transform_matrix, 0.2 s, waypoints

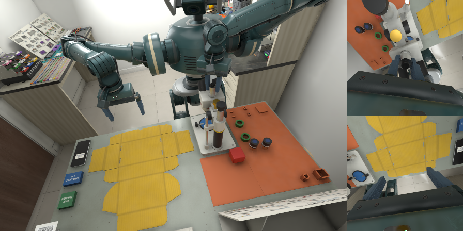R 319 -358 246, 0 0 -100, 0 -100 0, 110. L 278 -10 254, 2 0 -100, -63 -78 -1, 29. Base. Camera 775 -187 667, -69 0 -73, 15 98 -14
right matrix: 1.000 0.000 0.001 0.319 0.000 -1.000 0.000 -0.358 0.001 0.000 -1.000 0.246; gripper: 0.110
left matrix: 0.777 -0.629 0.015 0.278 -0.629 -0.777 0.003 -0.010 0.010 -0.011 -1.000 0.254; gripper: 0.029
base: 0.000 0.000 0.000

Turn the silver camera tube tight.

right matrix: 1.000 0.000 0.000 0.320 0.000 -1.000 0.000 -0.358 0.000 0.000 -1.000 0.246
left matrix: 0.375 -0.927 0.012 0.280 -0.927 -0.375 0.003 -0.011 0.002 -0.012 -1.000 0.254; gripper: 0.019
